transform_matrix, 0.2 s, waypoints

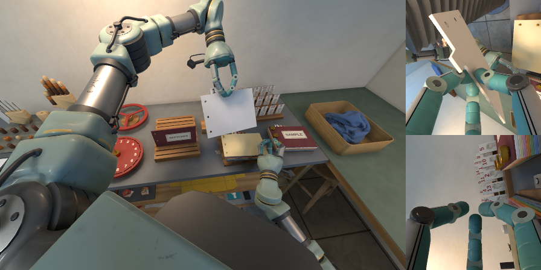R 598 -24 105, 98 18 6, -8 69 -72, 11, tips 0 -15 145, 13 9 144, -7 7 144. L 513 176 335, -49 -49 -73, 42 60 -68, 0, tips 0 10 145, 4 -4 145, -5 -4 145. Base. Head 28 48. Camera 96 38 623, 59 31 -75, 46 -89 0
right matrix: 0.173 -0.082 0.982 0.598 -0.698 0.693 0.181 -0.024 -0.695 -0.716 0.063 0.105; gripper: 0.011; thumb: 0.000 -0.015 0.145; index: 0.013 0.009 0.144; middle: -0.007 0.007 0.144
left matrix: -0.767 0.416 -0.487 0.513 0.635 0.602 -0.485 0.176 0.091 -0.682 -0.726 0.335; gripper: 0.000; thumb: 0.000 0.010 0.145; index: 0.004 -0.004 0.145; middle: -0.005 -0.004 0.145
base: 0.000 0.000 0.000
head: 0.483 0.844

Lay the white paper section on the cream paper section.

right matrix: 0.175 -0.075 0.982 0.598 -0.698 0.694 0.177 -0.036 -0.695 -0.716 0.069 0.113; gripper: 0.015; thumb: 0.000 -0.017 0.146; index: 0.014 0.008 0.145; middle: -0.013 0.009 0.146
left matrix: -0.764 0.424 -0.486 0.512 0.638 0.605 -0.476 0.175 0.093 -0.674 -0.733 0.335; gripper: 0.034; thumb: 0.000 -0.017 0.127; index: -0.026 0.015 0.115; middle: 0.026 0.015 0.115
head: 0.481 0.844
